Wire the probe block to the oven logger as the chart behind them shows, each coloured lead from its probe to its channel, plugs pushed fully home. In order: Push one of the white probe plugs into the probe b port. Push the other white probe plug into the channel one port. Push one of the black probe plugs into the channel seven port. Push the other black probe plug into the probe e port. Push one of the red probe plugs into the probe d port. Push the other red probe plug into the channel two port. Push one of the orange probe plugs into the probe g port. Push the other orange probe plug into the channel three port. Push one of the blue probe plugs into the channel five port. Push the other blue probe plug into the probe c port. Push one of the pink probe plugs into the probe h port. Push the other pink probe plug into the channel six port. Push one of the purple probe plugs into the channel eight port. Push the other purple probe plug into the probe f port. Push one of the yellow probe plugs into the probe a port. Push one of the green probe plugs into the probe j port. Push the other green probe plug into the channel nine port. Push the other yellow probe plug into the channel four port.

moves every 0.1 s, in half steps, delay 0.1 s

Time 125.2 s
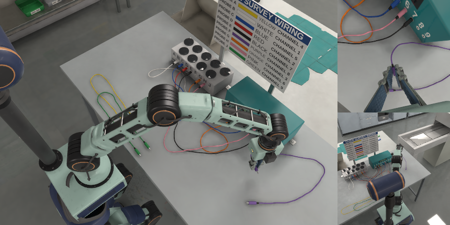C556 R578765367500600500590500543010e495669367

R505500536500404502500
R504500534500406502500
R505500536500406500500
R503500536500404500500
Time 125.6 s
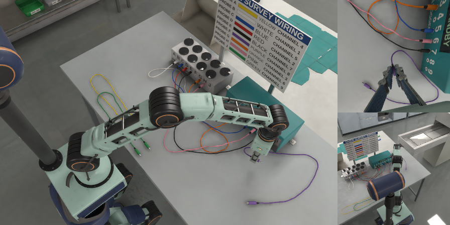C556 R579765375500600500538500592010e496670366

R505498536500404500500
R507502537500404500500
R510506539500408500500
R516518539500426500500
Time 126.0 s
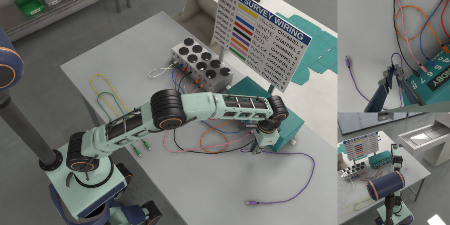C556 R580765384500600500466500594010e498673366

R524526537500448500500
R526522531500472500500
R524510523
R515502513
